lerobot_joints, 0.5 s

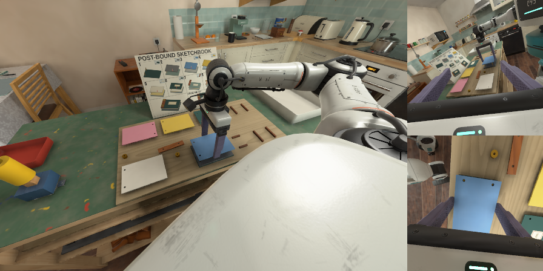R joints 84 78 -82 127 -89 90 -18, 352 -314 65, 2 5 -100, 92 -39 0, 105. L joints 31 45 -4 91 132 -91 103, 439 195 251, -4 -100 -7, -96 6 -27, 128. Torso joints 353. Base. Head -45 46. Camera 127 -57 463, 49 -49 -72, -70 -71 0
{"right_j1.pos": 83.8, "right_j2.pos": 77.7, "right_j3.pos": -81.9, "right_j4.pos": 126.6, "right_j5.pos": -88.7, "right_j6.pos": 89.5, "right_j7.pos": -18.2, "right_grip.pos": 82, "left_j1.pos": 30.8, "left_j2.pos": 44.5, "left_j3.pos": -3.9, "left_j4.pos": 91.2, "left_j5.pos": 132.3, "left_j6.pos": -90.5, "left_j7.pos": 103.1, "left_grip.pos": 100, "t1.pos": 352.7, "forward.pos": 0.0, "left.pos": 0.0, "turn_left.pos": 0.0, "pan.pos": -44.6, "tilt.pos": 46.1}

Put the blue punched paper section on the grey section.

{"right_j1.pos": 82.3, "right_j2.pos": 77.8, "right_j3.pos": -82.7, "right_j4.pos": 126.6, "right_j5.pos": -90.3, "right_j6.pos": 87.9, "right_j7.pos": -18.4, "right_grip.pos": 74, "left_j1.pos": 30.8, "left_j2.pos": 44.5, "left_j3.pos": -3.9, "left_j4.pos": 91.2, "left_j5.pos": 132.3, "left_j6.pos": -90.5, "left_j7.pos": 103.1, "left_grip.pos": 100, "t1.pos": 352.8, "forward.pos": 0.0, "left.pos": 0.0, "turn_left.pos": 0.0, "pan.pos": -44.5, "tilt.pos": 46.1}
